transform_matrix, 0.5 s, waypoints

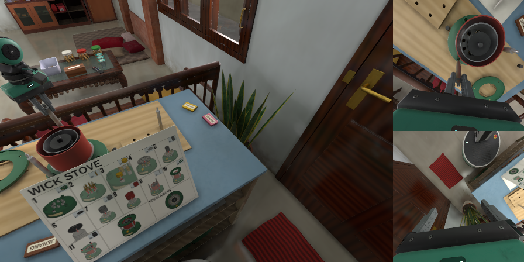R 390 -426 543, 0 0 -100, 0 100 0, 110. L 618 528 267, 1 0 -100, -87 50 -1, 15. Base. Head 0 47. Camera 134 0 678, 68 0 -73, 0 -100 0
right matrix: -1.000 -0.001 -0.002 0.390 -0.001 1.000 0.000 -0.426 0.002 0.000 -1.000 0.543; gripper: 0.110
left matrix: -0.497 -0.867 0.009 0.618 -0.867 0.497 0.000 0.528 -0.005 -0.008 -1.000 0.267; gripper: 0.015
base: 0.000 0.000 0.000
head: 0.000 0.819

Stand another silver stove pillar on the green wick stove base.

right matrix: -1.000 0.000 -0.001 0.390 0.000 1.000 0.001 -0.426 0.001 0.001 -1.000 0.543
left matrix: -0.494 -0.869 0.010 0.619 -0.869 0.494 -0.001 0.528 -0.004 -0.009 -1.000 0.243; gripper: 0.000
head: -0.002 0.818
